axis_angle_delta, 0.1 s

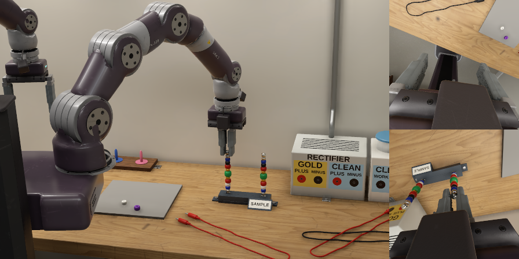R 425 -507 154, 1 0 -100, 29 96 0, 13. L 351 -4 316, 0 0 -100, 0 -100 0, 94. Base. Camera -1230 -461 823, 94 2 -34, 1 -100 -3

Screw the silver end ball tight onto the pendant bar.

right position: 0.0 -0.1 0.0; rotation: 0.55 0.70 -0.47 0.1; gripper: 2.8
left position: 0.0 0.0 0.0; rotation: -0.71 -0.70 0.02 0.1
base: 0.0 0.0 0.0
